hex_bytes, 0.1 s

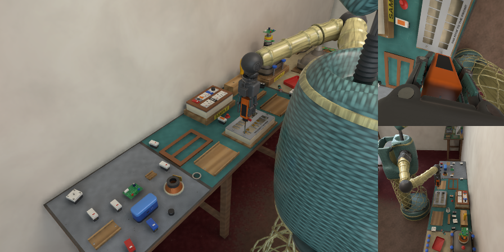R 224 734 1067, -2 100 1, 74 2 -68, 41. Camera 933, -3 61 79, 100 6 0

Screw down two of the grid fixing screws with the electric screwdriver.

800800800800800800C79
